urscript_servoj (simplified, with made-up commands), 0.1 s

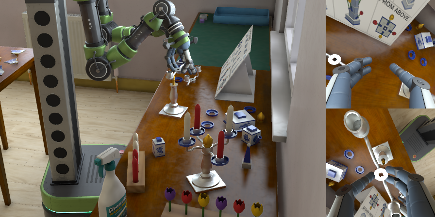R joints 0 -2 139 -25 -103 -153, 422 -268 917, 0 0 -100, -76 65 0, 22, tips 0 -21 145, 12 19 146, -12 17 146. L joints -28 -2 111 44 -59 105, 499 -85 828, 45 -32 -84, -3 -94 34, 40, tips 0 29 146, 12 -27 147, -12 -28 146. Torso joints 551. Base. Camera 291 -1853 1578, 4 88 -47, 100 -5 0
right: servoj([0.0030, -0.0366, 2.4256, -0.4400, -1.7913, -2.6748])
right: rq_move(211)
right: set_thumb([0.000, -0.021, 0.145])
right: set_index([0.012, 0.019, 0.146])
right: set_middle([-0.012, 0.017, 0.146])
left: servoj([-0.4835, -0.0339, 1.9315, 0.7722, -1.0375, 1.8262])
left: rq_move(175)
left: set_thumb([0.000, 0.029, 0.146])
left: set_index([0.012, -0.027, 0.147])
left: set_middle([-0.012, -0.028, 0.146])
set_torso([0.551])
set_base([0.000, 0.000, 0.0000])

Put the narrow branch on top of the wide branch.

right: servoj([0.0029, -0.0359, 2.4270, -0.4403, -1.7933, -2.6756])
right: rq_move(242)
right: set_thumb([0.000, -0.009, 0.141])
right: set_index([0.012, 0.007, 0.142])
right: set_middle([-0.012, 0.008, 0.143])
left: servoj([-0.4100, 0.0370, 1.9059, 0.5785, -1.1223, 2.1736])
left: rq_move(176)
left: set_middle([-0.012, -0.027, 0.147])
